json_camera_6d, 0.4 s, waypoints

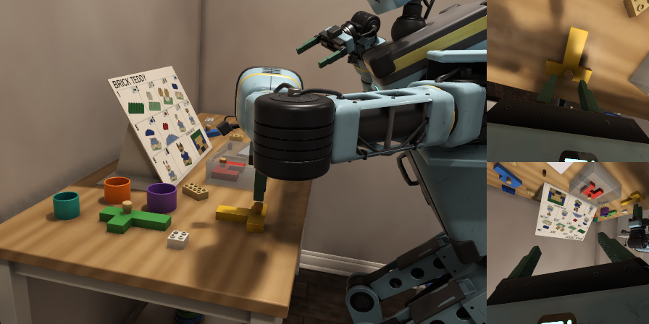R 210 -327 1236, -84 52 -13, 44 54 -72, 110. L 35 61 846, -7 95 32, 14 -30 94, 42. Base. Camera 395, 7 -95 -32
{"right": {"position": [0.210, -0.327, 1.236], "rotation": [0.306, 0.659, 0.687, 0.445, 0.538, -0.716], "gripper": 0.110}, "left": {"position": [0.035, 0.061, 0.846], "rotation": [-0.988, -0.108, 0.112, 0.141, -0.304, 0.942], "gripper": 0.042}, "base": [0.000, 0.000, 0.000]}

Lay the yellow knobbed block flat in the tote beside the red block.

{"right": {"position": [0.210, -0.327, 1.236], "rotation": [0.306, 0.659, 0.687, 0.445, 0.539, -0.716], "gripper": 0.110}, "left": {"position": [0.032, 0.097, 0.860], "rotation": [-0.988, -0.108, 0.113, 0.141, -0.304, 0.942], "gripper": 0.042}, "base": [0.000, 0.000, 0.000]}
